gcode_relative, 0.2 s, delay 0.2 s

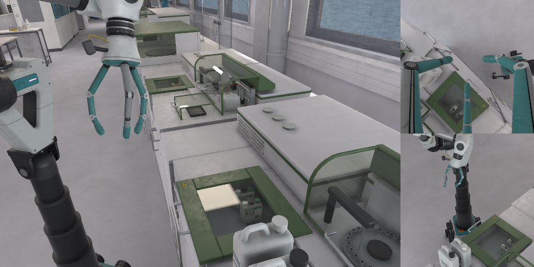R 492 -149 1350, 4 -35 -94, -71 65 -28, 77, tips 0 -43 200, 40 23 200, -40 23 200. Base. Camera 839 -619 1628, -29 84 -47, 95 30 -4

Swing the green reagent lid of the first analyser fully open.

G91 G1 X-6.0 Y12.1 Z-27.1 A-0.5 B0.2 C8.4 S53.5
M100 (thumb) 0.0 3.8 -0.5
M100 (index) -1.2 -0.8 -0.5
M100 (middle) 1.2 -0.8 -0.5
